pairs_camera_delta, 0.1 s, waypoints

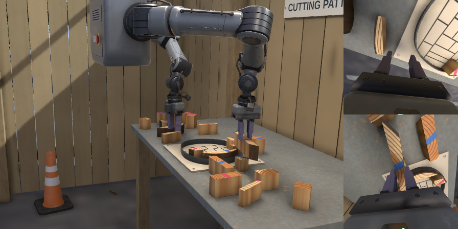R 280 84 1398, -1 98 21, -99 2 -14, 24. L 12 60 1713, -1 98 21, 54 18 -82, 47. Base. Camera 520, 1 -98 -21

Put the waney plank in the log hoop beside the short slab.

R: position x=-27 y=-8 z=+34 rotation rx=+0.1 ry=-32.7 rz=-6.9 grip=-7 | L: position x=-25 y=-11 z=+55 rotation rx=+0.0 ry=-3.6 rz=-0.8 | base forward=+0 left=+0 turn_left=+0.0
